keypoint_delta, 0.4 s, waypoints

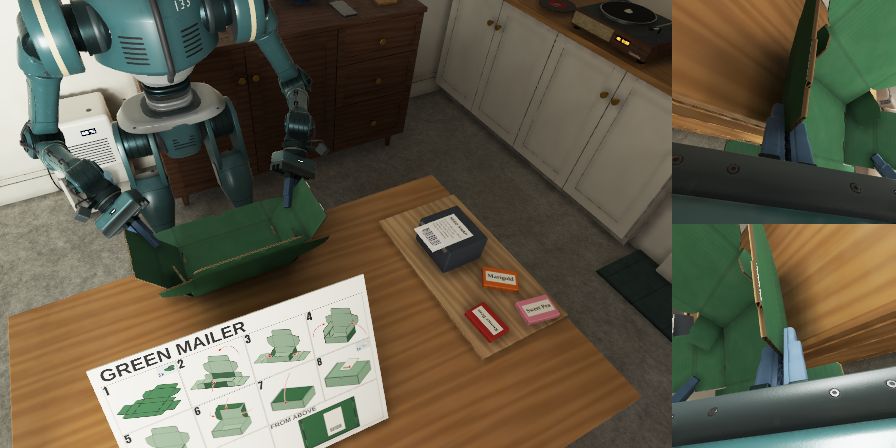R -385 807 659, 70 55 -46, -71 61 -34, 2. L -87 808 800, -7 56 -83, -71 -61 -35, 2. Base. Camera 1688, 3 74 67, 100 -4 0

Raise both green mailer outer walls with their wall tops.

R558476508447540478448522477 L453475461555540527555522527 B500500500
